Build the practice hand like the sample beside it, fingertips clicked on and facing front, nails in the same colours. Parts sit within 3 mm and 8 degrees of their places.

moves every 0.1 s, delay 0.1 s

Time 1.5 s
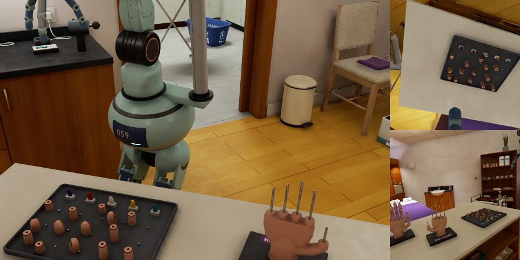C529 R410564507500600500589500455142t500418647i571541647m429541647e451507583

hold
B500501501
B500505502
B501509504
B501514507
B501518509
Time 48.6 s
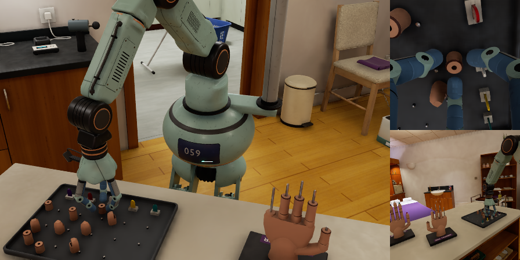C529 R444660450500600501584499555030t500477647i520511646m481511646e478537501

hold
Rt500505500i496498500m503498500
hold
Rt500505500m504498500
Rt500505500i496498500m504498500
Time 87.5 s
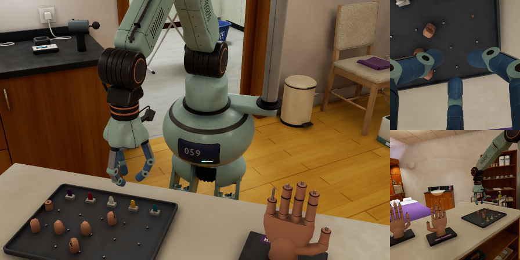C529 R460629437497600498549499413030t500477647i520512646m480512646e490526509

R451515515499513501500
R451516515500512501500
R452517515499512501500
R452518515499512501500
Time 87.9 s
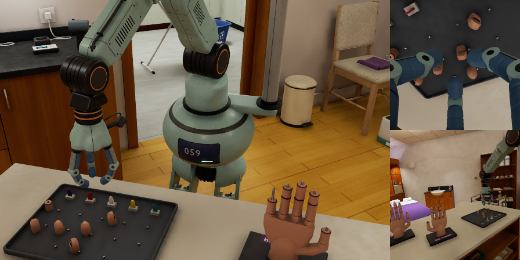C529 R438636444496600498532499405030t500477647i520512646m480512646e480530508

R453519514499512501500
R454521514499512501500
R458524513499511501500
R465525511499510501500
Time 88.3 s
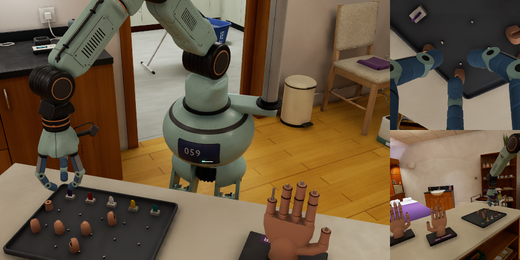C529 R416646450495600497512497401030t500477647i520512646m480512646e469538506

R477521507500507500500
R489515504500503500500
R497507501
R500503500
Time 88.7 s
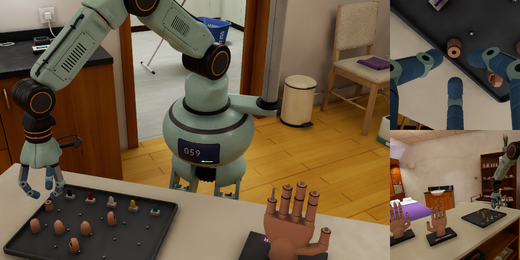C529 R409652452496600497506497400030t500477647i520512646m480512646e464542505

hold
R500500500
R500500500
R501505500500501501500
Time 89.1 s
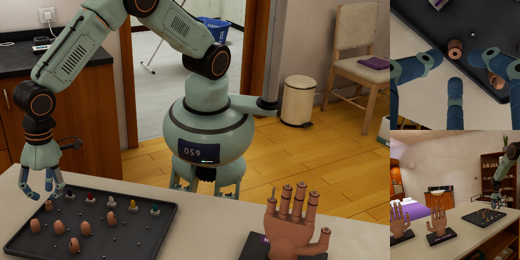C529 R409653452495600497506497400030t500477647i520512646m480512646e464542505

R501510500
R501513500
R500513500
R500512500
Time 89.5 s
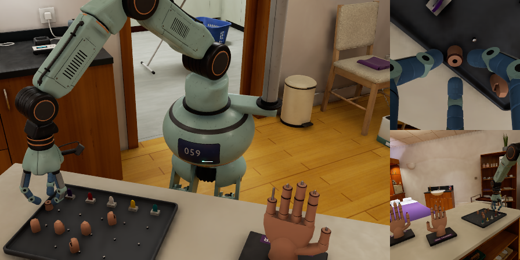C529 R409659452494600497505497400030t500477647i520512646m480512646e463544503

R500509500
R500505500
hold
hold
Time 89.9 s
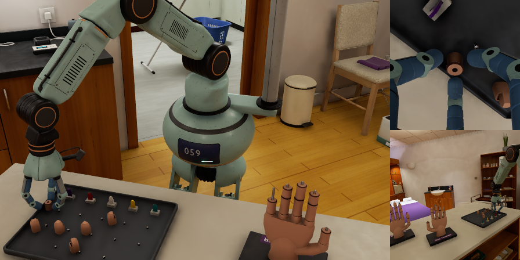C529 R409660452494600497505497400030t500477647i520512646m480512646e462546503

hold
Rt500506499i496498500m504497500
hold
Rt500505500i496498500
Rt500504500i496497500m504498500
Rt500504500i496497500m504498500
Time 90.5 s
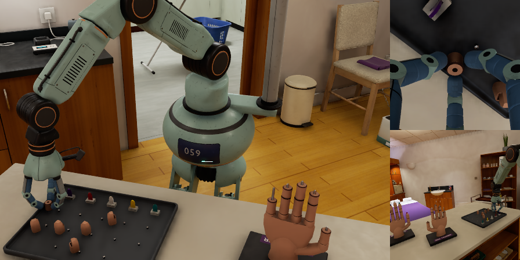C529 R409660452494600497505497400021t500483646i516510646m484509646e462546503

Rt500505500i496497500m504498500
Rt500501500i499499500m501499500
Rt500504498i494497497m506496497
Rt500508495i489494493m511493493
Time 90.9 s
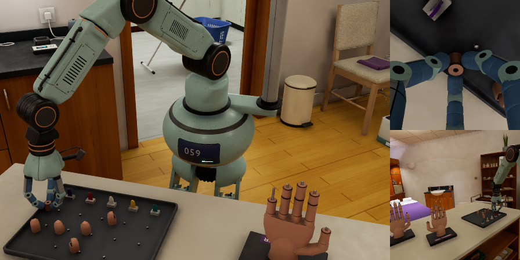C529 R409660452494600497505497400016t500485647i514508647m486508647e462546503

Rt500510495i486492492m514492492
R500497500i487493493
R500491500i488493494
R505481499500501500500
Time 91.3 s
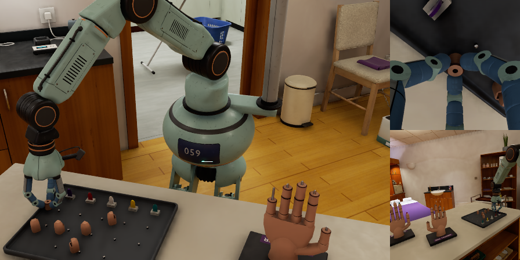C529 R409659452494600497505497400014t500486646i513507646m486507646e463545503

R512471496500503500500
R523466493500506500500
R534467490500508500500
R541470487500510499500
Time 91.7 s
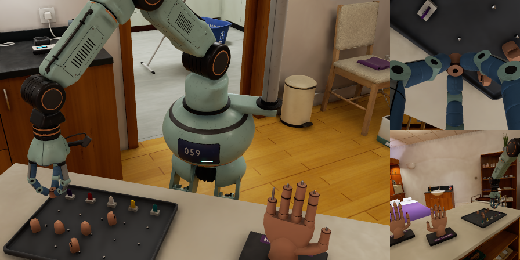C529 R419645450494600497497496400014t500486646i513507646m486507646e471536506

R544473486500510499500
R545476485500510499500
R547478485500510499500
R548480485500510499500
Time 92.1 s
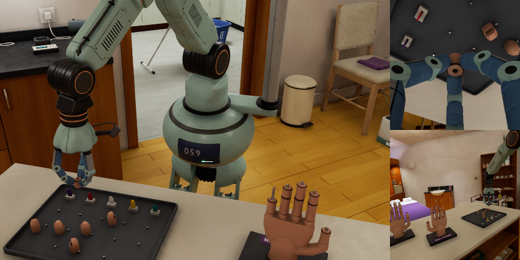C529 R439634444494600497482496402014t500486646i513507646m486507646e483529508

R548481485500510499500
R548482485501510499500
R548483485500510499500
R549484485500510500500
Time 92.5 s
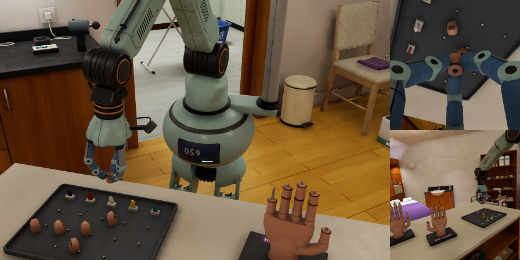C529 R460626437494600499467497406014t500486646i513507646m486507646e492525510

R550484485500510500500
R550484484500511499500
R549486484500511499500
R549487484500510499500
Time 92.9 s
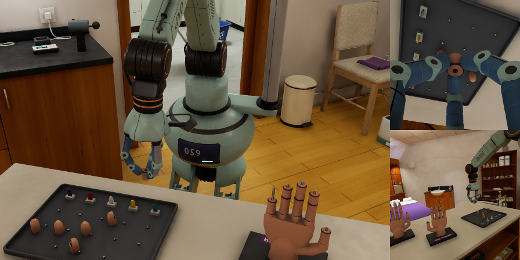C529 R481620431493600500452496412014t500486646i513507646m486507646e501523509

R549487485500510499500
R550487485500510499500t500509495i488495493
R551488484500510500500
R550489484500510500500
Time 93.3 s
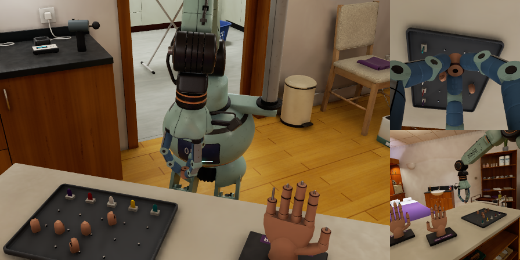C529 R506613424493600501438496422014t500486646i513508646m486507646e508525506

R550489484500510500500
R550489484500510499500
R550490484500510499500
R549492485499510500500
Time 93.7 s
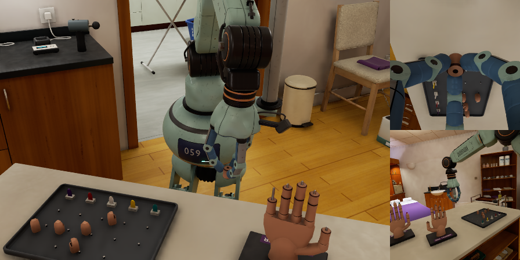C529 R525609418493600502428497431014t500486646i513508646m486507646e516529500

R546493486499509500500
R538495489500507500500
R525499492
R513501495500501499500
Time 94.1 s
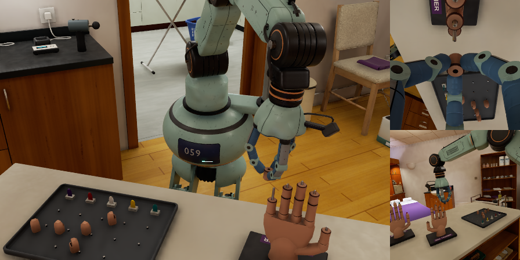C529 R541607413493600503421496438014t500486646i513508646m486507646e524535495

hold
R501500500
hold
hold
R500505500i489494494m514493492
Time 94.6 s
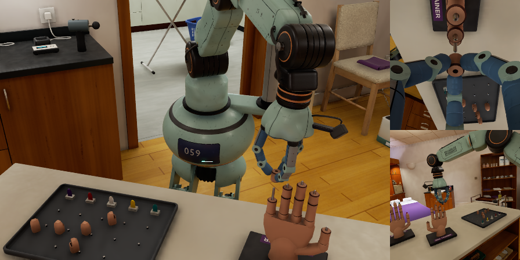C529 R543607413494600503421496438014t500486646i513508646m486507646e524536494

R499510500501500500500
R499512501
R500513500
R500516500
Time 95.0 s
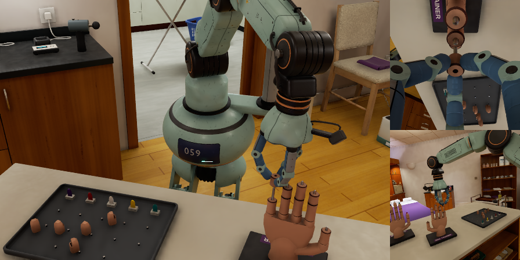C529 R542611413494600504421497438013t500486646i513507646m487508646e524537493

R500519500
R500516500
R500511500
hold
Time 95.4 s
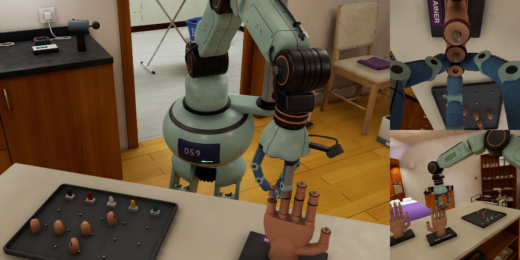C529 R542619413494600503421497438013t500486646i513507646m487508646e525538492

R500502501
hold
hold
R500499500t500507497i491496496m511494494
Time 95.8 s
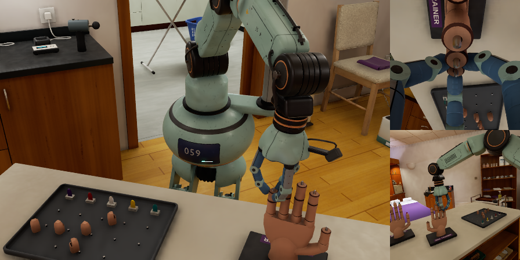C529 R542619413494600503421497438014t500486645i513507646m487508646e525538492

R500498500t500502499i497499499m504498498
R498493501t500499500i501500500m499500500
R493488502t500497500i503501500m497502500
R478486506500498500500t500495500i504502500m496502500
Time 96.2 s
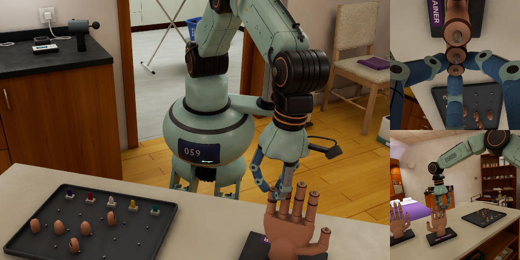C529 R541616413494600503421497438018t500484646i516508647m486508646e524537493

R463487511500496500500t500494500i504504499m495503500
R452492514500494499500t500495500
R448499516500494499500t500497500i502502500
R448504516500494499500
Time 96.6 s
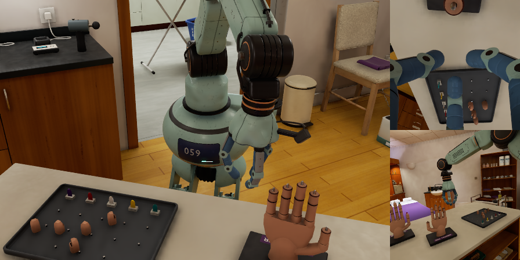C529 R522613419495600503426498432029t500477646i520511646m481511646e515529500

R449506516500493499500i500500501
R449509515500493499500
R449511515500494500500m499500500
R449514515500494500500
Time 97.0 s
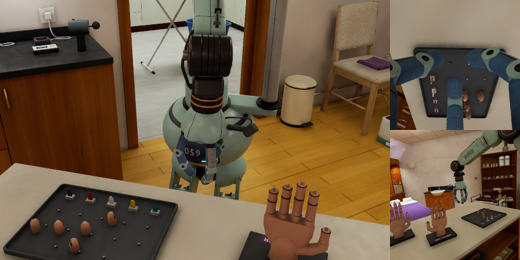C529 R500617425496600502433499425029t500477646i520512647m481511646e506525505

R450515515500494499500
R451517515500493499500
R451520515499493500500
R452523515499494500500
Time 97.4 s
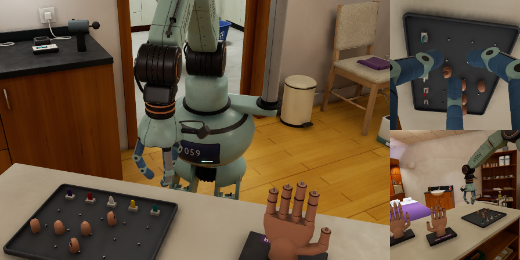C529 R479625431498600501441500419030t500477646i520512647m480511646e498525507

R454524514500494499500
R456528513500494499500
R459532512500494500500
R466535511500494500500
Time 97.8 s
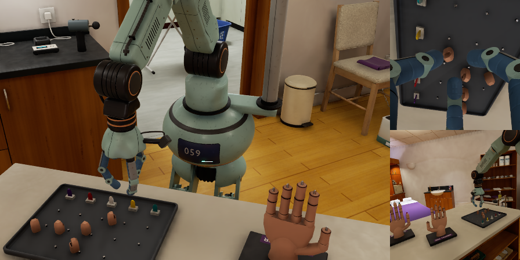C529 R458639438500600501450500413030t500477646i520512647m480511646e489529504

R475536509499494500500
R485529505
R494519502500498500500
R499509501
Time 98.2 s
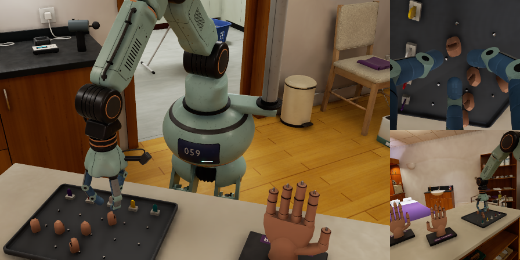C529 R452649439500600500454500411030t500477646i520512647m480511646e484534501

R500503500
hold
hold
R500507500
R501514501499500500500
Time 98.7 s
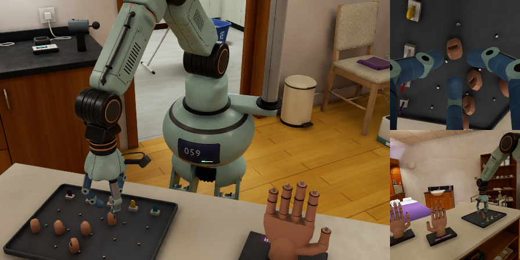C529 R452650439500600500455500411030t500477646i520512647m480511646e483535500

R501518501
R500518501
R500516500
R500511500
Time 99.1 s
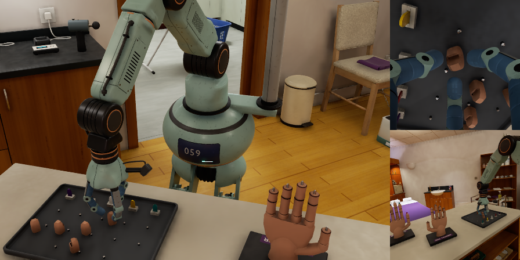C529 R452659440500600499455500411030t500477646i520512647m480511646e482538497

R500506500
hold
R500500500
hold
Rt500504501i496497500m504498501
hold
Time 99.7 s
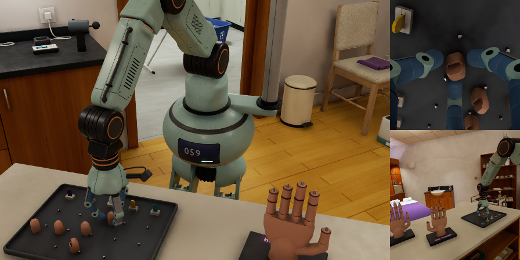C529 R452660440500600499455500411030t500478646i520511647m480511646e482539497

Rt500504500i495497500m504498500
Rt500506500i495497500m505497500
Rt500506500i495498500m505497500
Rt500501499i498499499m502499499
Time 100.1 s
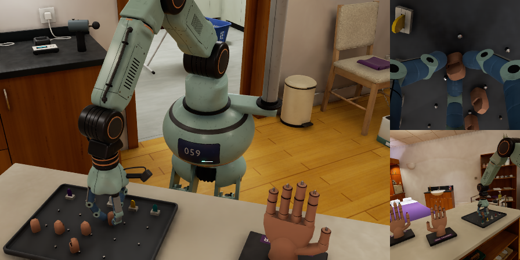C529 R452660440500600499455500411019t500483648i515508647m484509648e482539497

Rt500508495i489494493m512494493
Rt500516491i479488486m521488486
R500499500t500521488i474485481m526485481
R500493500i475485483m525485482
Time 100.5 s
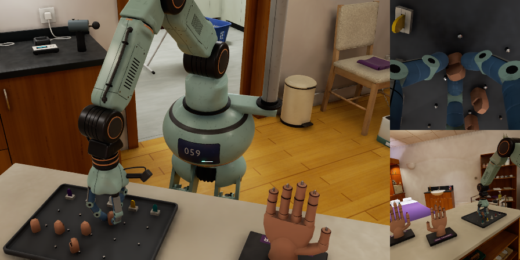C529 R452660440500600499455500411016t500484646i513508646m486508646e482539497

R501486499i476486484
R508474497500499500500
R516464495500497500500
R525459492500495500500
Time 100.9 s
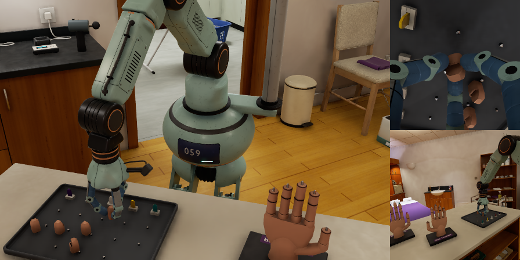C529 R454652439500600499456499410015t500484646i512508646m486508646e485534501

R532459489501493500500
R535460488501492500500i477485484
R537461487500492500500
R539462487500493500500
